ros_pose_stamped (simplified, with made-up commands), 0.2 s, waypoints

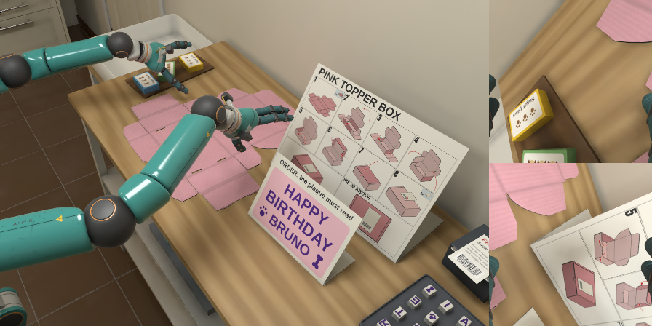R 829 -215 151, 73 15 -67, 67 -33 66, 126, tips 0 -75 146, 12 74 147, -12 74 147. L 853 239 89, 81 -2 -59, -46 -66 -60, 126, tips 0 75 145, 12 -74 147, -12 -74 147. Base. Camera 282 -934 912, 41 60 -69, 83 -56 0
right_pose: {position: {x: 0.8288, y: -0.2148, z: 0.1515}, orientation: {x: 0.727, y: 0.552, z: 0.368, w: 0.176}}
right_gripper: {position: 0.1261}
right_thumb: {thumb_x: 0.0000, thumb_y: -0.0749, thumb_z: 0.1456}
right_index: {index_x: 0.0115, index_y: 0.0737, index_z: 0.1467}
right_middle: {middle_x: -0.0115, middle_y: 0.0737, middle_z: 0.1467}
left_pose: {position: {x: 0.8533, y: 0.2395, z: 0.0888}, orientation: {x: -0.810, y: 0.373, z: -0.416, w: 0.179}}
left_gripper: {position: 0.1261}
left_thumb: {thumb_x: 0.0000, thumb_y: 0.0751, thumb_z: 0.1455}
left_index: {index_x: 0.0115, index_y: -0.0740, index_z: 0.1466}
left_middle: {middle_x: -0.0115, middle_y: -0.0740, middle_z: 0.1466}
base: {forward: 0.0000, left: 0.0000, turn_left: 0.000}

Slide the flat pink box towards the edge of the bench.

right_pose: {position: {x: 0.8577, y: -0.2297, z: 0.0871}, orientation: {x: 0.755, y: 0.473, z: 0.390, w: 0.234}}
right_index: {index_x: 0.0115, index_y: 0.0736, index_z: 0.1468}
right_middle: {middle_x: -0.0115, middle_y: 0.0736, middle_z: 0.1468}
left_pose: {position: {x: 0.8533, y: 0.2397, z: 0.0767}, orientation: {x: -0.809, y: 0.370, z: -0.419, w: 0.182}}
base: {forward: 0.0001, left: -0.0002, turn_left: 0.000}
